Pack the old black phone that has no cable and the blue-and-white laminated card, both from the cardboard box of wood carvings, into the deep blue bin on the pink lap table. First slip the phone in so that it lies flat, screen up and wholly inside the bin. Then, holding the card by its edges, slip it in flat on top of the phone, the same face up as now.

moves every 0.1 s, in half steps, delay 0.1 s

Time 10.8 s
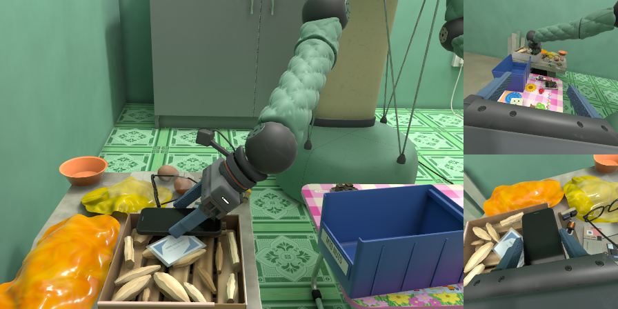C525 R480608401426567497496500600073e561528515 L645570455405518475477513596110e691548595

R500478500
R502458500
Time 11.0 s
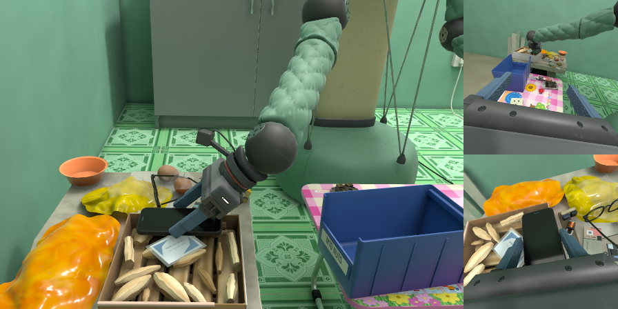C525 R480608401426567497496500600073e561528515 L645570455405518475477513596110e691548595

R512438500e516504508
R522428502
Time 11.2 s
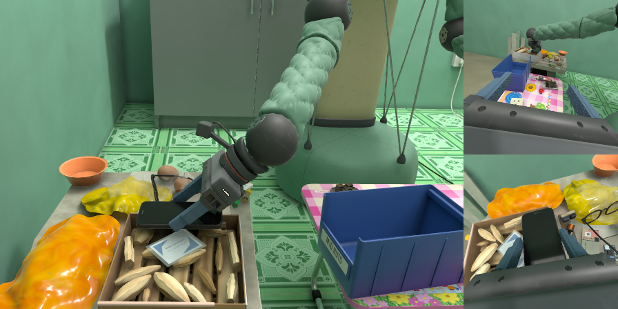C525 R481603401426567497496500600073e563528516 L645570455405518475477513596110e691548595

R524438500
R520456500
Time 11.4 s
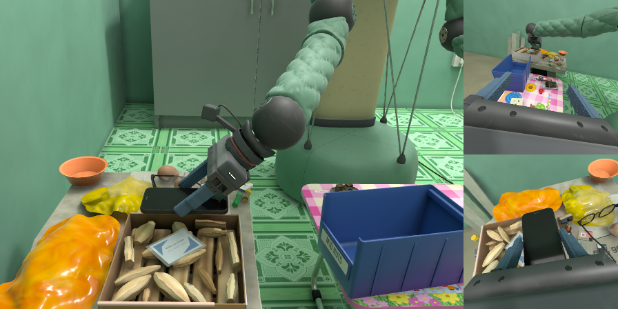C525 R483595401426567497496501600073e566530518 L645570455405518475477513596110e691548595

R510476502
hold
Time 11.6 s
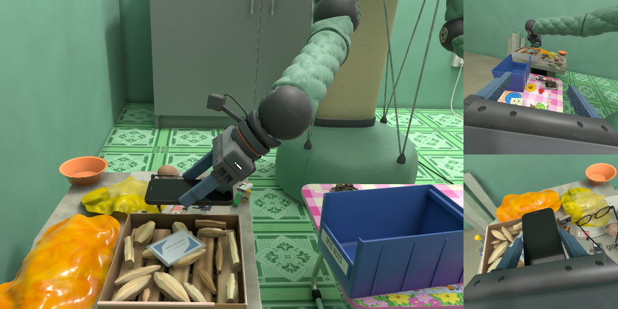C525 R485592401426567497496500600073e569530519 L645570455405518475477513596110e691548595

R500496500
hold
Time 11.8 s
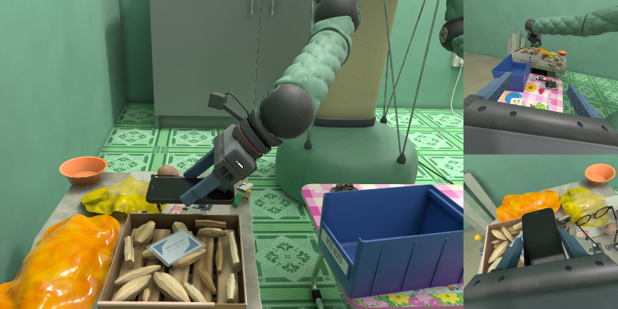C525 R485592401426567497496500600073e569530519 L645570455405518475477513596110e691548595

hold
hold
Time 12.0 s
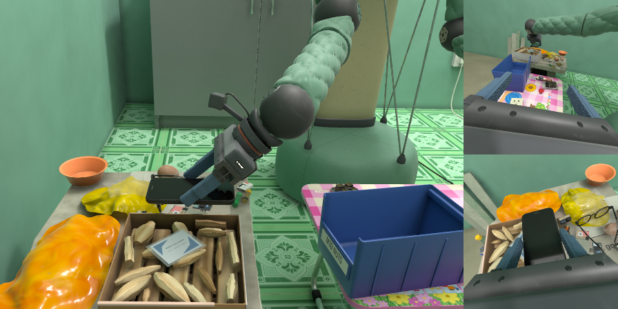C525 R485592401426567497496500600073e569530519 L645570455405518475477513596110e691548595

R518492502500498500500
R540488501500496500500
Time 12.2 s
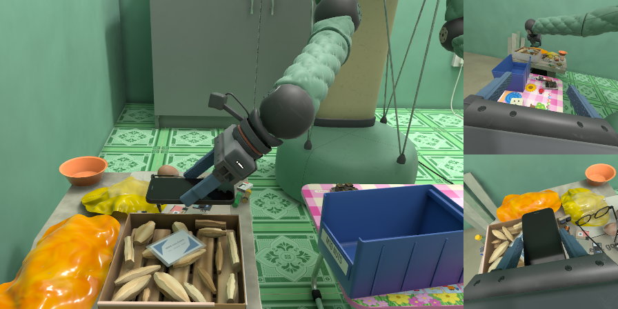C525 R485592401426567497496500600073e569530519 L645570455405518475477513596110e691548595

R566482499500494500500
R586480497500492500500e544504517
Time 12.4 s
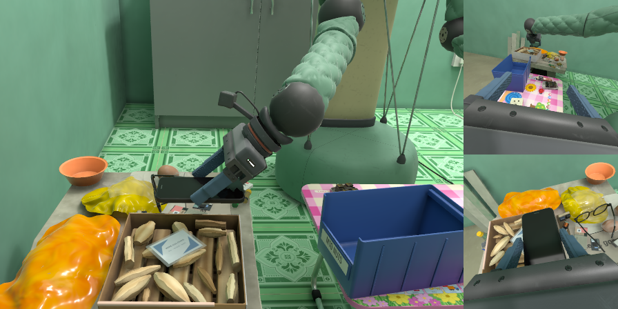C525 R491591401426567495494500600073e572530520 L645570455405518475477513596110e691548595

R600480497500492500500e550504519
R602484499500492498500e548502519
